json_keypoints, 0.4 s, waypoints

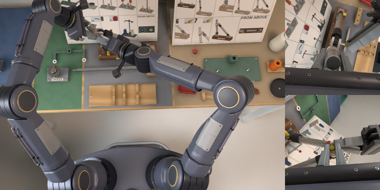R 572 90 1046, 55 72 -42, 1 50 87, 12. L 611 125 1045, 6 -48 -87, -98 -17 3, 31. Base. Camera 124 -56 1989, 24 0 -97, -4 -100 -1
{"right": {"points": [506.6, 3.6, 1096.8, 572.3, 82.4, 1032.4, 572.5, 98.5, 1060.6]}, "left": {"points": [603.8, 182.4, 1150.1, 585.8, 120.2, 1046.0, 635.6, 129.1, 1044.4]}, "base": [0.0, 0.0, 0.000]}

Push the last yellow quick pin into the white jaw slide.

{"right": {"points": [519.8, 4.1, 1097.2, 585.6, 85.6, 1037.9, 585.8, 95.9, 1055.6]}, "left": {"points": [603.6, 182.5, 1150.7, 600.5, 122.8, 1046.2, 620.2, 126.3, 1045.6]}, "base": [0.0, -0.1, 0.000]}
